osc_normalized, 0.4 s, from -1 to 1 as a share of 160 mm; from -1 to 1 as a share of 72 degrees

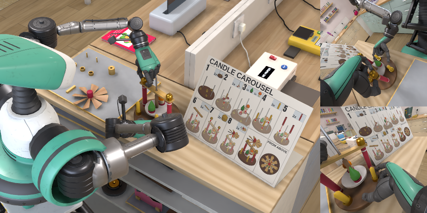R 489 58 30, 59 48 -65, 64 -77 1, 50, tips 22 3 125, 20 93 126, 6 44 72, -9 41 64, -21 39 58. L 539 164 138, 0 1 -100, 21 98 1, 19, tips 17 -23 107, 17 -70 108, 7 -44 67, -10 -41 59, -22 -41 52. Base. Camera -289 -935 1277, 47 57 -68, 77 -64 -1

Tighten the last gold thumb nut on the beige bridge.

[0.000, 0.000, 0.000, 0.000, 0.000, 0.000, -0.03, 0.000, 0.000, 0.000, 0.000, 0.000, 0.000, 0.000, 0.000, 0.000, 0.000, 0.000, 0.011, 0.000, 0.000, 0.000, -0.002, 0.008, 0.000, -0.006, 0.000, 0.566, 0.61, 0.000, 0.000, 0.000, 0.000, 0.000, 0.000, 0.000, 0.009, 0.030, 0.001, 0.001, 0.007, -0.004, 0.006, 0.017, 0.000, 0.000, 0.000]
